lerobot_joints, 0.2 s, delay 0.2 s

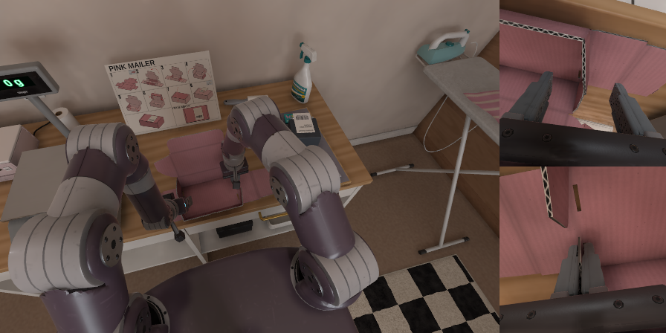R joints -12 54 28 75 -1 19 12, 512 -94 851, 6 1 -100, -4 100 1, 7. L joints -10 35 45 107 0 -42 9, 447 125 892, 54 -10 -84, 4 100 -9, 74. Torso joints 812. Base. Camera 41 -18 1678, 52 -15 -84, -27 -96 1
{"right_j1.pos": -12.5, "right_j2.pos": 53.7, "right_j3.pos": 28.3, "right_j4.pos": 74.9, "right_j5.pos": -1.4, "right_j6.pos": 18.6, "right_j7.pos": 11.5, "right_grip.pos": 7, "left_j1.pos": -9.8, "left_j2.pos": 35.4, "left_j3.pos": 45.3, "left_j4.pos": 107.4, "left_j5.pos": -0.1, "left_j6.pos": -42.2, "left_j7.pos": 9.3, "left_grip.pos": 79, "t1.pos": 811.8, "forward.pos": 0.0, "left.pos": 0.0, "turn_left.pos": 0.0}

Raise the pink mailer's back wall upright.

{"right_j1.pos": -12.5, "right_j2.pos": 54.2, "right_j3.pos": 28.3, "right_j4.pos": 74.6, "right_j5.pos": -1.2, "right_j6.pos": 18.6, "right_j7.pos": 11.3, "right_grip.pos": 6, "left_j1.pos": -15.1, "left_j2.pos": 47.2, "left_j3.pos": 46.7, "left_j4.pos": 95.5, "left_j5.pos": 13.6, "left_j6.pos": -50.8, "left_j7.pos": 3.5, "left_grip.pos": 73, "t1.pos": 811.7, "forward.pos": 0.1, "left.pos": 0.0, "turn_left.pos": 0.0}
